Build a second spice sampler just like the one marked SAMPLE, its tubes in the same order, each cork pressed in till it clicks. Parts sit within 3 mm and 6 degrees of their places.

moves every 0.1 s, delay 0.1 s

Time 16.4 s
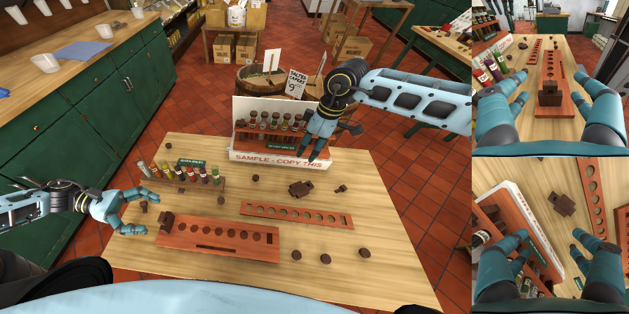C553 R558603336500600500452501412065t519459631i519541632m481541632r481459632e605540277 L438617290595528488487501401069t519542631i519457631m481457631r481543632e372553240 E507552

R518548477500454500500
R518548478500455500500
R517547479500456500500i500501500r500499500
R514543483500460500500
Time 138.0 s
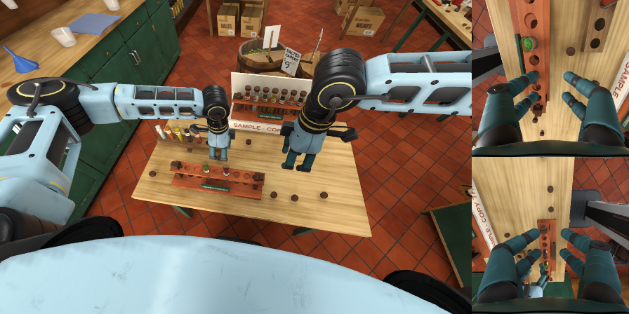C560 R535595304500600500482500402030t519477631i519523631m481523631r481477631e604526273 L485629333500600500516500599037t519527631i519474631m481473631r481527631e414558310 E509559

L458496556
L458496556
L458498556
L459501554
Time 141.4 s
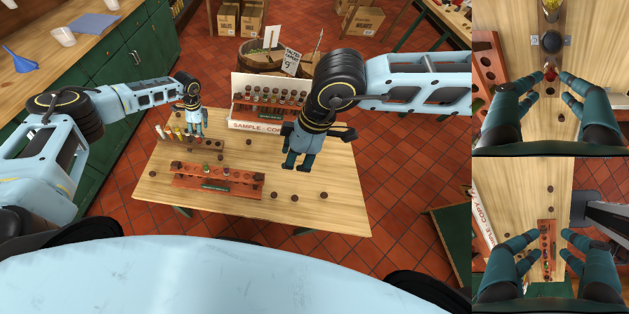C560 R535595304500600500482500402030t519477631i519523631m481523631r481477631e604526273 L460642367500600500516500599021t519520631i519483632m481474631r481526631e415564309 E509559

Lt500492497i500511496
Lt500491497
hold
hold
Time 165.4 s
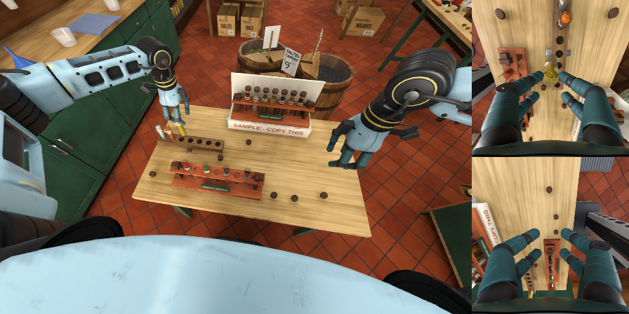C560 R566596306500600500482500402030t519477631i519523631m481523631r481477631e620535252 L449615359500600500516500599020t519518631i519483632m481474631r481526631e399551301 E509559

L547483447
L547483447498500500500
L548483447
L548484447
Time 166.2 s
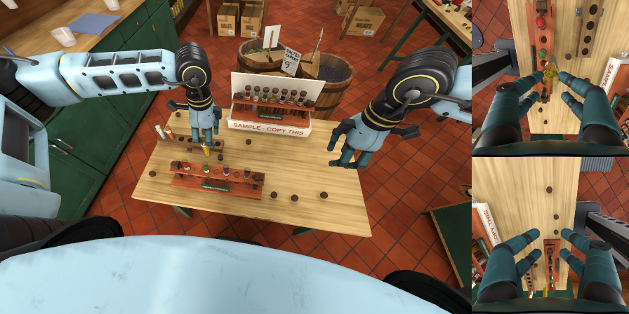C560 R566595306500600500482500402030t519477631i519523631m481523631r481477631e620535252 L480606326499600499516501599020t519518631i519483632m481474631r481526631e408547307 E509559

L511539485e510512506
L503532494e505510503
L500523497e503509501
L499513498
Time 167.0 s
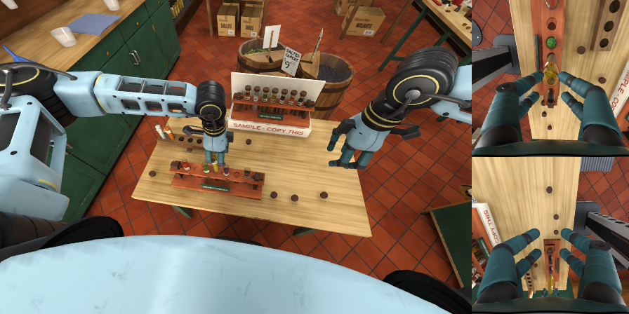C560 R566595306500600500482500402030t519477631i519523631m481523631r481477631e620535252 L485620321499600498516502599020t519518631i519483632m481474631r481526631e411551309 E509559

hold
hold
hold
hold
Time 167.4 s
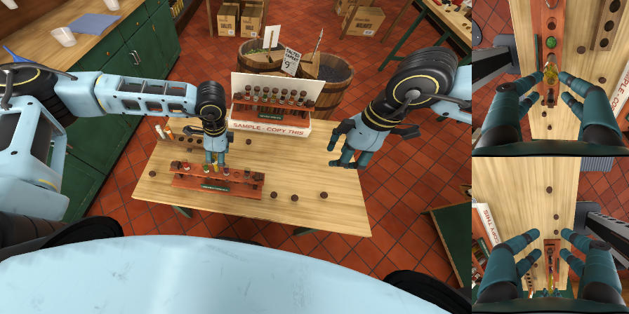C560 R566595306500600500482500402030t519477631i519523631m481523631r481477631e620535252 L485620321499600498516502599020t519518631i519483632m481474631r481526631e411551309 E509559

hold
L498500499
hold
hold
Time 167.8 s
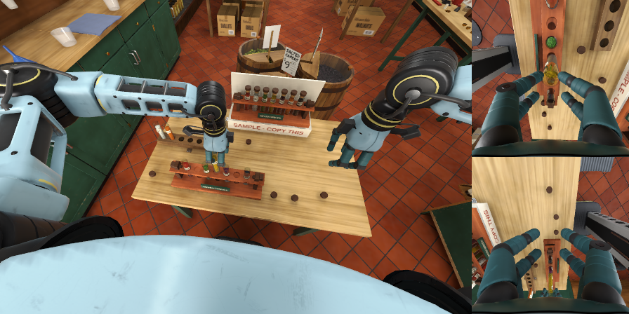C560 R566595306500600500482500402030t519477631i519523631m481523631r481477631e620535252 L485620321499600498516502599020t519518631i519483632m481474631r481526631e411551309 E509559

hold
hold
L499500499499498500500
L498502499499496500500
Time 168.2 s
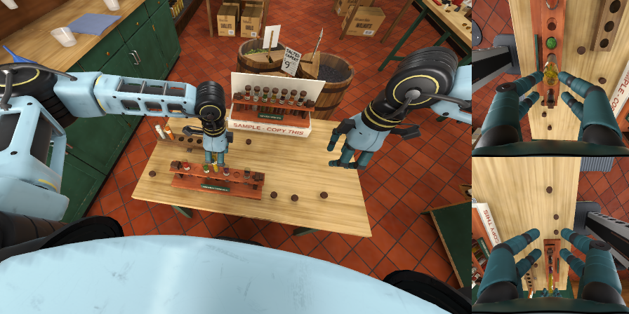C560 R566595306500600500482500402030t519477631i519523631m481523631r481477631e620535252 L485620321499600498516502599020t519518631i519483632m481474631r481526631e411551309 E509559

L498504499
L498506499
L499509499
L499511499
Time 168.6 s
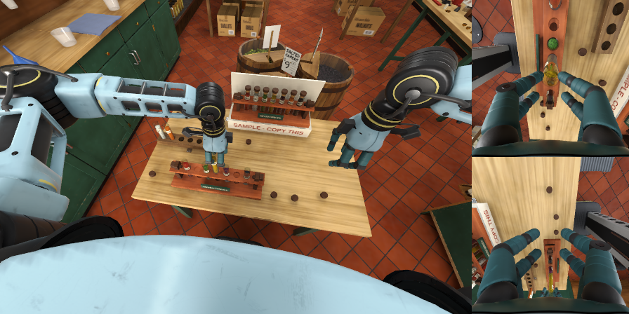C560 R566595306500600500482500402030t519477631i519523631m481523631r481477631e620535252 L484621321499600497513503599020t519518631i519483632m481474631r481526631e411552308 E509559

L500509499
hold
hold
hold
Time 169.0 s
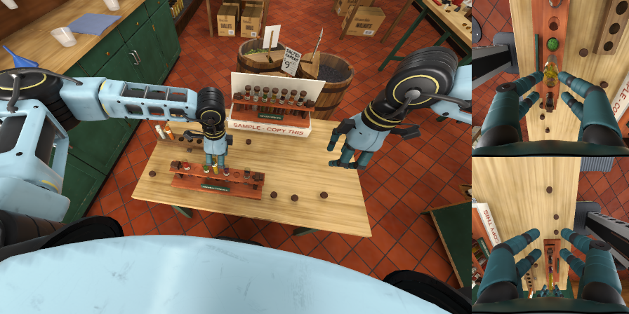C560 R566595306500600500482500402030t519477631i519523631m481523631r481477631e620535252 L484624321499600497513503599020t519518631i519483632m481474631r481526631e411553309 E509559

hold
L499509499
L499520499
L499530499
L499534499
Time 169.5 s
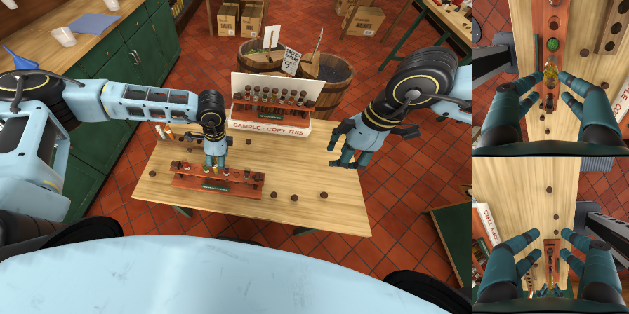C560 R566595306500600500482500402030t519477631i519523631m481523631r481477631e620535252 L484628321499600497513503599020t519518631i519483632m481474631r481526631e412556309 E509559

L499531499
L500526498
L500519499
L501513499
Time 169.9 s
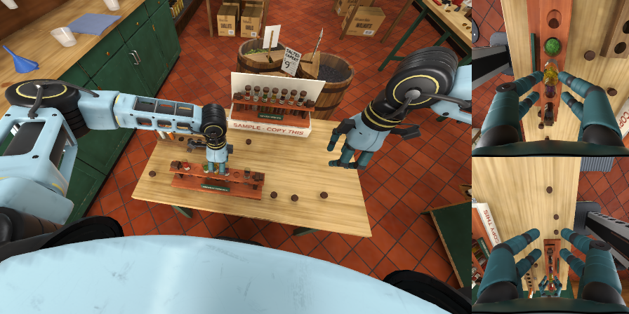C560 R566595306500600500482500402030t519477631i519523631m481523631r481477631e620535252 L484637321499600497513504599020t519518631i519483632m481474631r481526631e413559309 E509559

hold
hold
hold
L499500499
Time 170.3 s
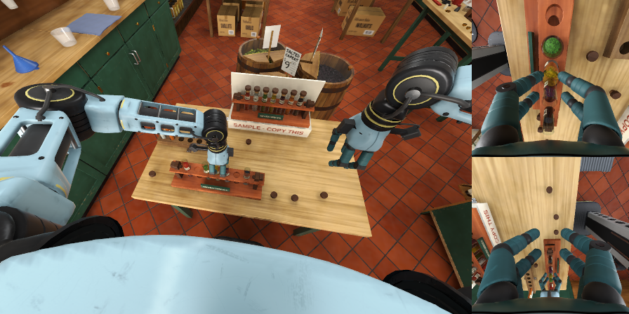C560 R566595306500600500482500402030t519477631i519523631m481523631r481477631e620535252 L485640321499600497513503599020t519518631i519483632m481474631r481526631e414561309 E509559

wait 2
Lt500500501i500501499
Lt500501500i500499500
Lt500502500i500498500m500498500r500502500
L499498499t500504499i500497500m500495500r500505500
L499487499i500496500m500497500r500503500
L498475501t500504500i500496500m500501500r500499500
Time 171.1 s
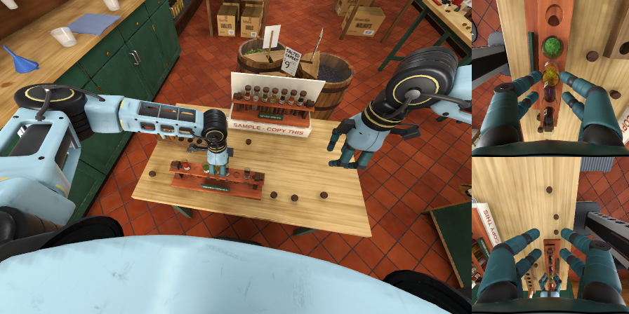C560 R566595306500600500482500402030t519477631i519523631m481523631r481477631e620535252 L484640321499600497513503599026t519522631i519480632m481472631r481528631e413561309 E509559

L488467510t500503500i500494499
L475466521
L462475531i500497499
L454484538500501500500t500501500r500499500e474487486
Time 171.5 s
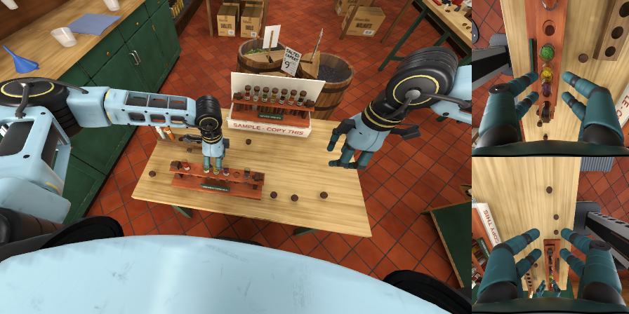C560 R566595306500600500482500402030t519477631i519523631m481523631r481477631e620535252 L480631325500600497513503599035t519525631i519474631m481473631r481527631e410557308 E509559

L450492542501501500500
L449495544501501500500
L449497544
L449497544501501500500
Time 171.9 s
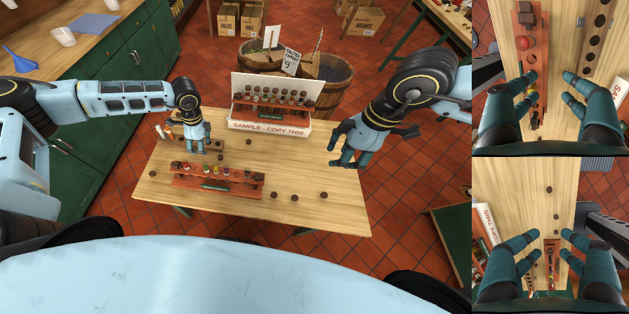C560 R566595306500600500482500402030t519477631i519523631m481523631r481477631e620535252 L465628338500600497513503599036t519526631i519474631m481474631r481526631e402554303 E509559

L448498543
L449498543502501500500
L448498544
L449497544
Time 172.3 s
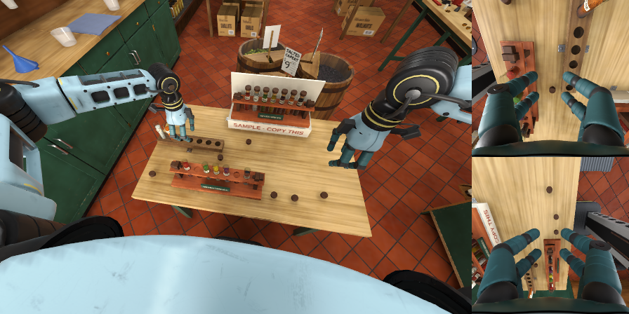C560 R566595306500600500482500402030t519477631i519523631m481523631r481477631e620535252 L449627353501600498515502599036t519526631i519474631m481474631r481526631e398554300 E509559

L449499544502501501500
L451502542
L458509535
L468515527
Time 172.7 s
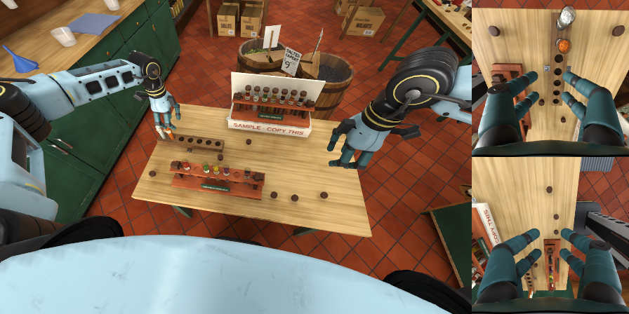C560 R566595306500600500482500402030t519477631i519523631m481523631r481477631e620535251 L433627367501600498515502599036t519526631i519474631m481474631r481526631e398554300 E509559

L481516516
L491514507
L497509502
L499506499501500500500
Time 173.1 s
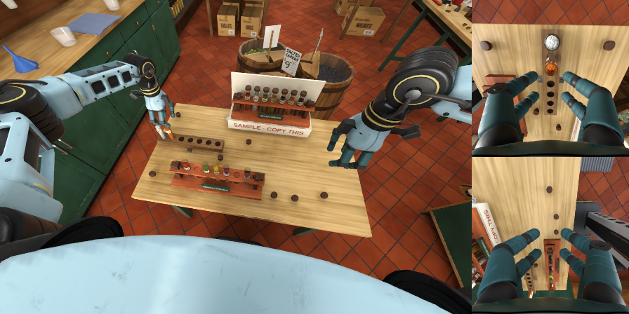C560 R566595306500600500482500402030t519477631i519523631m481523631r481477631e620535251 L426632373500600499516501599036t519526631i519474631m481474631r481526631e402557303 E509559

L500503499
hold
hold
hold
hold
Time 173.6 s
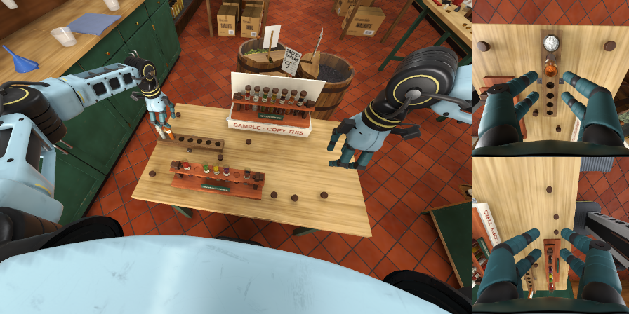C560 R566595306500600500482500402030t519477631i519523631m481523631r481477631e620535251 L426633373501600499516501599036t519526631i519474631m481474631r481526631e402558303 E509559

hold
hold
L501498498
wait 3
L501505499
L501512499501501500500
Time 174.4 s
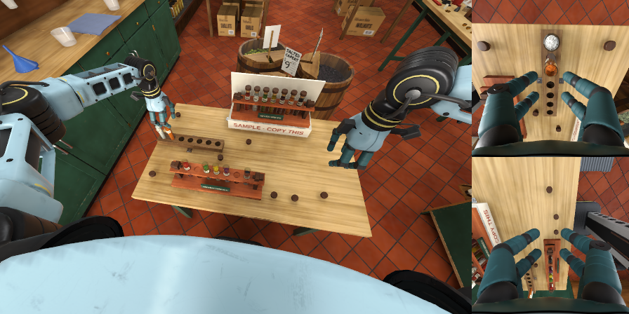C560 R566595306500600500482500402030t519477631i519523631m481523631r481477631e620535251 L426633373501600499516501599036t519526631i519474631m481474631r481526631e402558303 E509559

L501518499
L501521499
L501519499
L501515498
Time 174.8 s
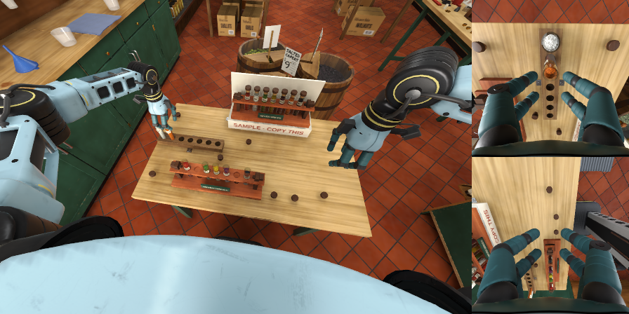C560 R566595306500600500482500402030t519477631i519523631m481523631r481477631e620535251 L427638373500600500516500599036t519526631i519474631m481474631r481526631e403560303 E509559

hold
hold
hold
hold
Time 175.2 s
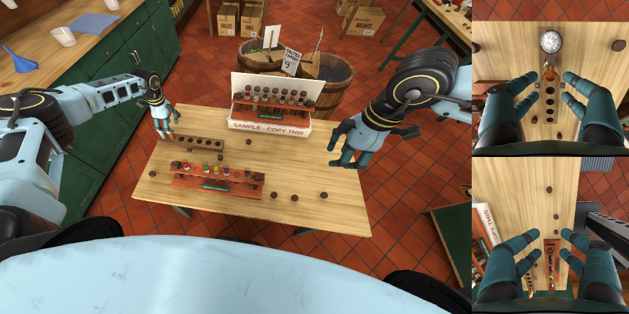C560 R566595306500600500482500402030t519477631i519523631m481523631r481477631e620535251 L427642373501600500517500599036t519526631i519474631m481474631r481526631e404561303 E509559

Lt500493500i500508500
Lt500492500i500507500
Li500507500
Li500507500
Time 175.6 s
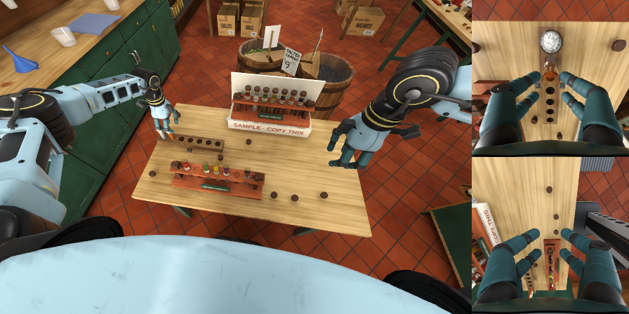C560 R566595306500600500482500402030t519477631i519523631m481523631r481477631e620535251 L427642373501600500516500599025t519520631i519479631m481474631r481526631e404561303 E509559

Li500507500
Li500507500
Lt500497500i500508499
Lt500496500i500510498
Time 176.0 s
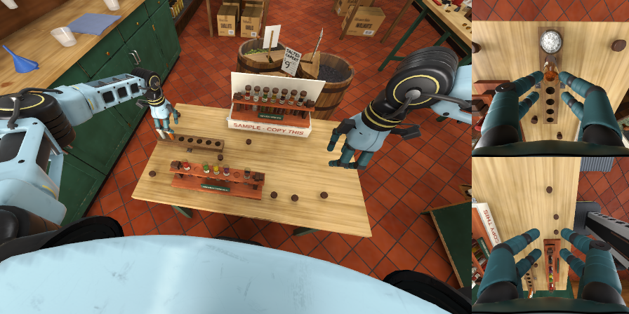C560 R566595306500600500482500402030t519477631i519523631m481523631r481477631e620535251 L427642373500600500516500599021t519520631i519482632m481474631r481526631e404561303 E509559

Lt500494500i500511497
L500500499t500492499i500511496
Lt500491498i500509497
hold
hold
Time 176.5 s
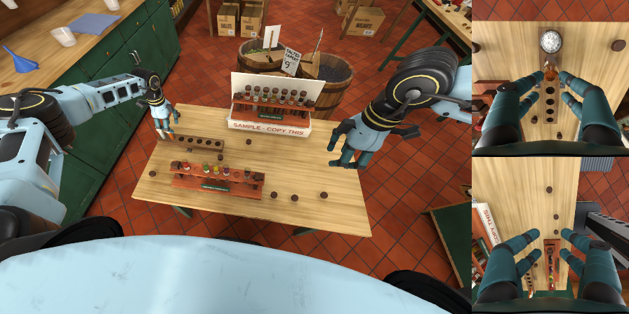C560 R566595306500600500482500402030t519477631i519523631m481523631r481477631e620535252 L427642373500600500516500599020t519519632i519483632m481474631r481526631e404561304 E509559

L500486499
L500471499e495485499
L500452499
L502440497
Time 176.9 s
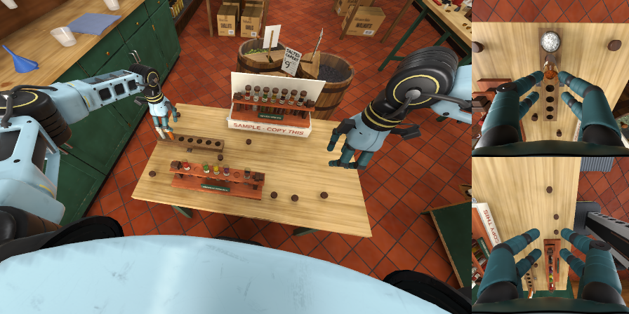C560 R566595306500600500482500402030t519477631i519523631m481523631r481477631e620535251 L427637373500600500516500599020t519518632i519482632m481474631r481526631e403560303 E509559

L512440489
L526448480499500501500
L540463470
L550474463
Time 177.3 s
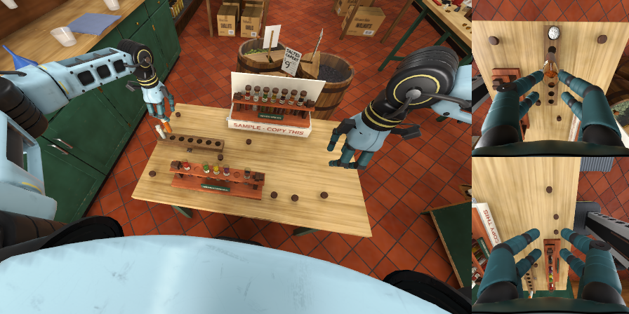C560 R566595306500600500482500402030t519477631i519523631m481523631r481477631e620535251 L431619369500600501516499599020t519518632i519482633m481474631r481526631e399552301 E509559

L556482459
L559485457
L559486457e508493506
L559487456498500499500e512492509
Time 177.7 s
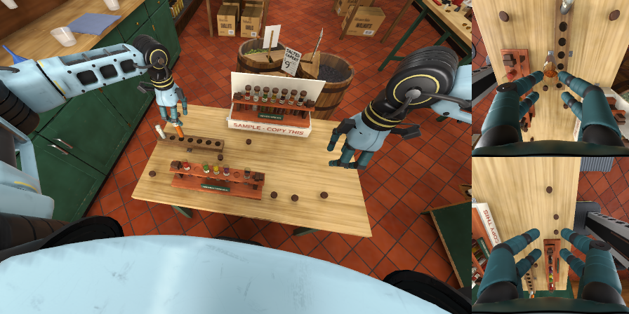C560 R566595306500600500482500402030t519477631i519523631m481523631r481477631e620535251 L448613357499600501516499599020t519518632i519482633m481474631r481526631e398549300 E509559

L560487456
L560487456
L560487456
L559487456
